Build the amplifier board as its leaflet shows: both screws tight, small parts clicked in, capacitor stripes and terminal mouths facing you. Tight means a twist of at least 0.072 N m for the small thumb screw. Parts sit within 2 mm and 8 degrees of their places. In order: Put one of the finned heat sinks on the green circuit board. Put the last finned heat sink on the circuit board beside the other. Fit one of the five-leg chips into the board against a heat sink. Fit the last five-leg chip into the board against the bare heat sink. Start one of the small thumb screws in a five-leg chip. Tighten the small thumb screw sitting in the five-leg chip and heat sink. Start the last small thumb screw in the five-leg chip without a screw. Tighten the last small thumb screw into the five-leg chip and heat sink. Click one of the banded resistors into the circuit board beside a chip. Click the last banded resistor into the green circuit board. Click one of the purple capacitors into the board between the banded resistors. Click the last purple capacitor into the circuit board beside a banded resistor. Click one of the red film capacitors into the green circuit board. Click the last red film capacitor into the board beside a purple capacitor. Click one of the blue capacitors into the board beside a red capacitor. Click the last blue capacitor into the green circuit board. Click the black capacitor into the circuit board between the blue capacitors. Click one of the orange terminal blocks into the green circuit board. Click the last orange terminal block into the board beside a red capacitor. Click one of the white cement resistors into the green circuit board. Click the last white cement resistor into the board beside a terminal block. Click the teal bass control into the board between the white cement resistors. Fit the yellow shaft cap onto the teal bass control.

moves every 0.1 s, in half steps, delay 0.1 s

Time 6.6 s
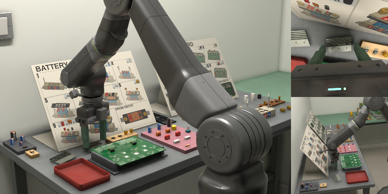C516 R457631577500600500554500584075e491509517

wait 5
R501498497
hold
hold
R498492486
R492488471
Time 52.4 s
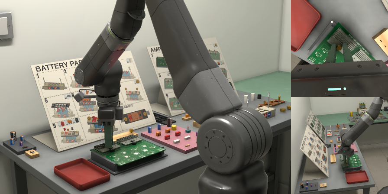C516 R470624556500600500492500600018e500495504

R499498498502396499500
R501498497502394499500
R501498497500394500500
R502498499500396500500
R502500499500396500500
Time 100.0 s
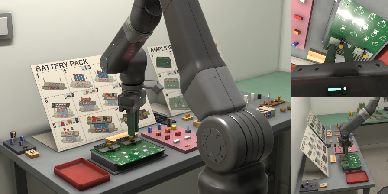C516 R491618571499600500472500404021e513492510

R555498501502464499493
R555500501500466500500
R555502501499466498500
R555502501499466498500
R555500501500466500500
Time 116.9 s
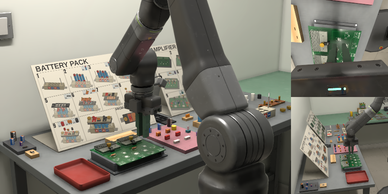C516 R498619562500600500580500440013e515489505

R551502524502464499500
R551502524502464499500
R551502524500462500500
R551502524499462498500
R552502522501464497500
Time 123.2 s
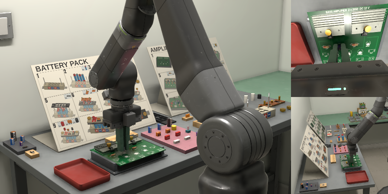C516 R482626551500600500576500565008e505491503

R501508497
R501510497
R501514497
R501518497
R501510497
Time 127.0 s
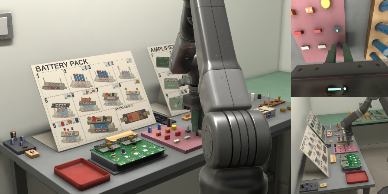C516 R543627597500600500576500565017e535503532

R501506497
R501514497
R499516498
R499512498
R498508496
hold
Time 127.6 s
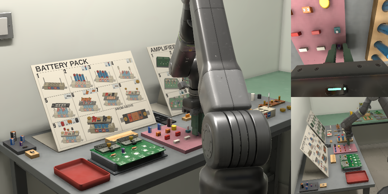C516 R543631597500600500576500565017e535505534

hold
R501498497500500500483
hold
hold
hold
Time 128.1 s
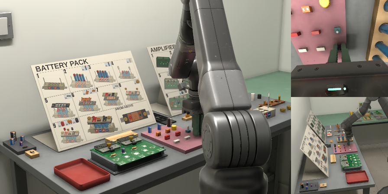C516 R543631597500600500576500565009e535505534

R501496497
R499480498
R496464495
R470462475
R440470455
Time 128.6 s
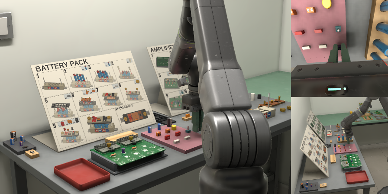C516 R542626596500600500576500565008e535503532

R423482443
R416490437
R413492436
R413492436
R415494436
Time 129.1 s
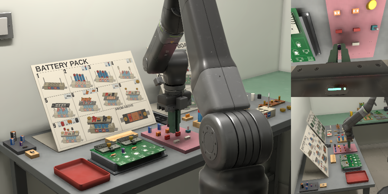C516 R519623581500600500576500565008e525495520

R416494437
R422496441
R431500448
R456512466
R480520482
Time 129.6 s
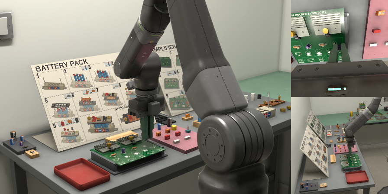C516 R498622566500600500576500565008e515491510

R493514494
hold
hold
hold
R501500497
R503502497
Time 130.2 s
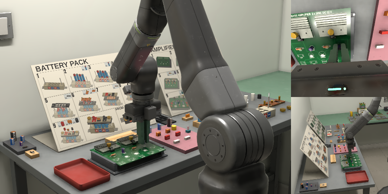C516 R497625565500600500576500565008e512493511

R501506497
R501506497
R501508497
R501510497
R501514497
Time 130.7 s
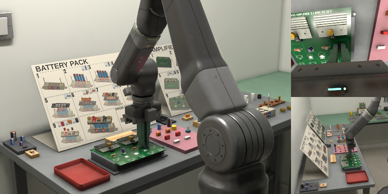C516 R497627564500600500576500565008e512493511

R501518497
R501508497
R501500497
R501498497
hold
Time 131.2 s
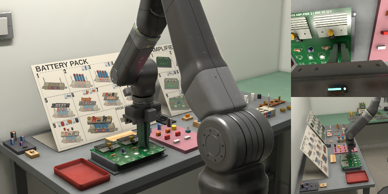C516 R497627564500600500576500565008e512493511

hold
R501498497500500500510
R501498497500500500509
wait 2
R502490499
R502476499
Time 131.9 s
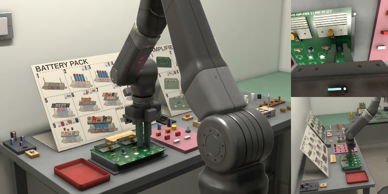C516 R497627564500600500576500565017e512493511

R506462504
R512452514
R526464532
R544488555
R556510568500500500508
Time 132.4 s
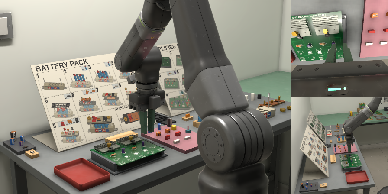C516 R501617570500600500576500565017e516490509

R558516571
R553520565
R546524554
R533526538
R516526517
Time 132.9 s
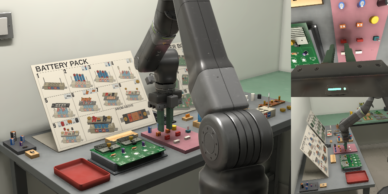C516 R515623588499600500576501565025e522497522

R503520503
hold
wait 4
R499498498
hold
hold
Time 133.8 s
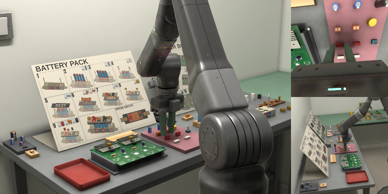C516 R516627589500600500576500565025e522500526

hold
R500508496
R500516496
R499518498
R499514498
hold
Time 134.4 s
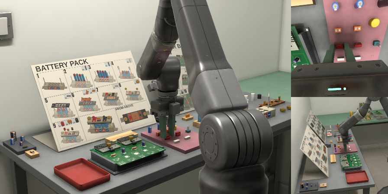C516 R516630589500600500576500565025e521502528

R501500497
R501498497500500500483
hold
hold
hold
hold
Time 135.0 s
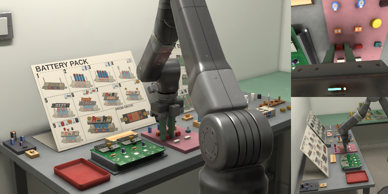C516 R516631589500600500576500565019e521503528

hold
R499496498
R499480498
R497462493
R483450475
R466448454
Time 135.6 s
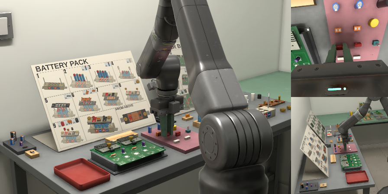C516 R516627589500600500576500565017e521500526

R451464434
R441484420
R436496414
R434498415
R434498415
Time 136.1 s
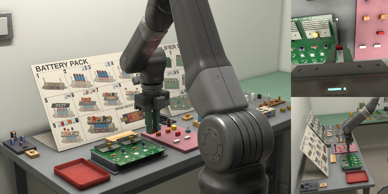C516 R500620569500600500576500565017e515491508

R436498414
R436498414
R437500416
R442506422
R451512434
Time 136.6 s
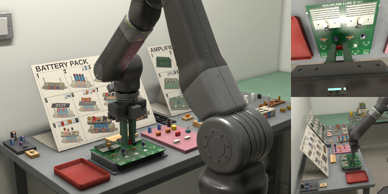C516 R484620548500600500576500565017e509487497

R471520460
R490526487
R500518500
R503506501
hold
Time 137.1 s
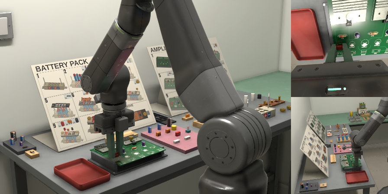C516 R477625539500600500576500565017e503489495

hold
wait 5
R502502499
R502504499
R502504499
R502506499
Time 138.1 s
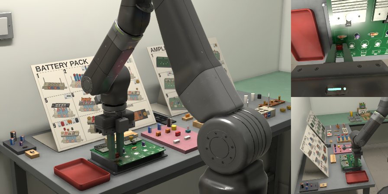C516 R477626539500600500576500565017e503489496

R502508499
R502510499
R502516499
R501518497
R501510497
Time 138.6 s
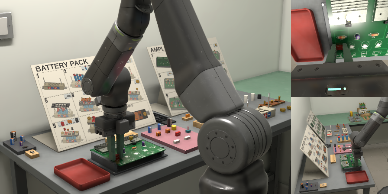C516 R477627539500600500576500565017e502490496

R501502497
R502500499
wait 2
R501500497500500500510
R501500497500500500508
hold
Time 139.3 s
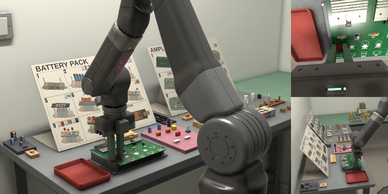C516 R477627539500600500576500565017e502490496

hold
hold
R502498499
R502488499
R502470499
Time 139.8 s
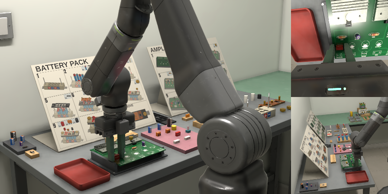C516 R477627539500600500576500565025e502490496

R508456510
R524450527
R541464548
R558486567
R567502578
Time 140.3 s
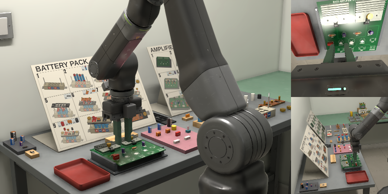C516 R484617547500600500576501565025e510486494

R570508581
R570508581
R568506582
R568506582
R570508579
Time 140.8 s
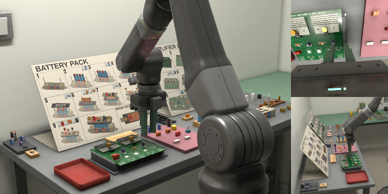C516 R503619570499600499576501565025e517490509

R570508579
R570506581
R566510577
R559516569
R542522550
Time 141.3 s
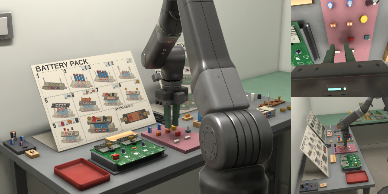C516 R521622592499600499576501565025e525498524

R523528523
R507522506
R502510499502500499500
hold
hold
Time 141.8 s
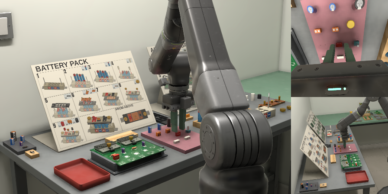C516 R526627597500600500576500565025e527503531

hold
hold
hold
R498498496
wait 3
R499506498
R499516498
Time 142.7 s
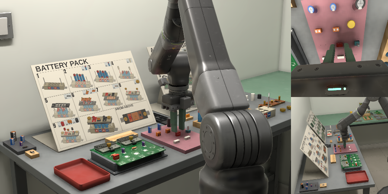C516 R526627597500600500576500565025e527503531

R501518497
R501514497
hold
R499502498
R501500497502500499483
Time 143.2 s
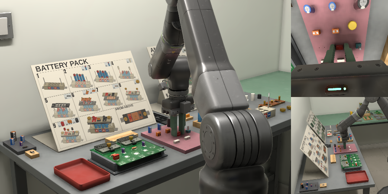C516 R526631597500600500576500565025e526505533

R501498497
R499496498500500500500
R499498498
hold
R501498497
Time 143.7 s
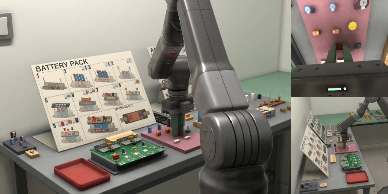C516 R525631597500600500576500565017e526505533

R501496497
R501482497
R498466494
R491454482
R481448465
R467460442
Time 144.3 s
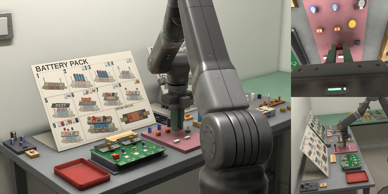C516 R525625596500600500576500565017e526502529

R454476426
R449488419
R450494417
R452496416
R452498420
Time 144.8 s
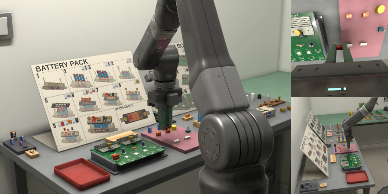C516 R513619577500600500576499565017e522492514

R460510434
R471522451
R485528474
R496526491
R501516497
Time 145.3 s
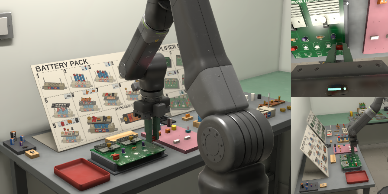C516 R503624562500600500576500565017e516490509

hold
hold
R500500500
R500502500
R500504500
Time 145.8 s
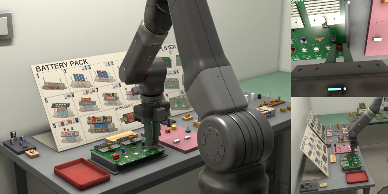C516 R503625562500600500576500565017e515491510

R501506497
R501510497
R501514497
R501514497
R501516497
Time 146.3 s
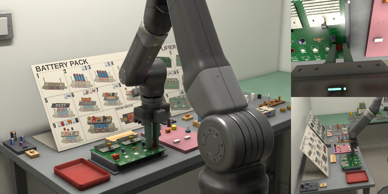C516 R503627562500600500576500565017e515492511

R501510497
R499502498
R499500498
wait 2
R501498497500500500510
R501498497500500500508
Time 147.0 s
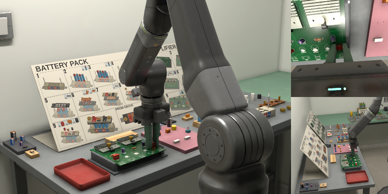C516 R503627562500600500576500565017e515492510

hold
hold
R499490498
R499474498
R500460506
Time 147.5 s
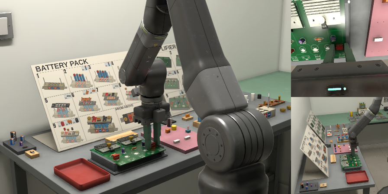C516 R503625562500600500576500565025e516490509

R501448519
R500458541
R497484571
R494506591500500500495
R495512597
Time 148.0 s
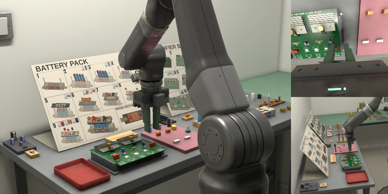C516 R503616571500600500576500565025e518490510

R496512595
R497512592
R497514588
R498516579
R498518557
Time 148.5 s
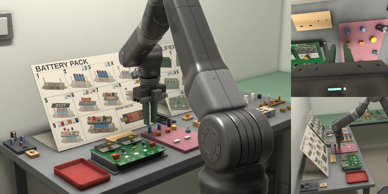C516 R502620598500600500576500565020e515503527

R498522527
R499518507
hold
hold
hold
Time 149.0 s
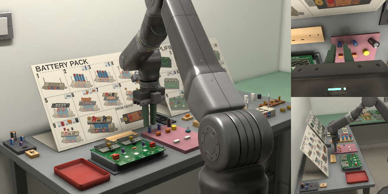C516 R501625606500600500576500565020e514510534

R501510497
R501522497
R501524497
R501518497
R501510497
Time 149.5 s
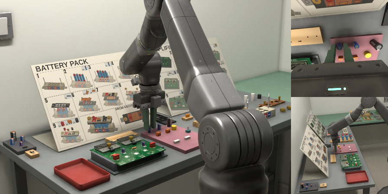C516 R501629606500600500576500565020e514512535

hold
hold
R499498498500500500480
hold
hold
hold
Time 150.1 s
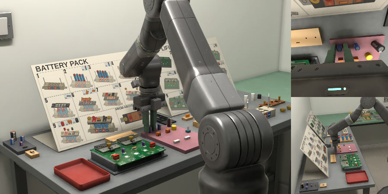C516 R501631606500600500576500565020e513513536

hold
hold
R501490497
R501474497
R498454490
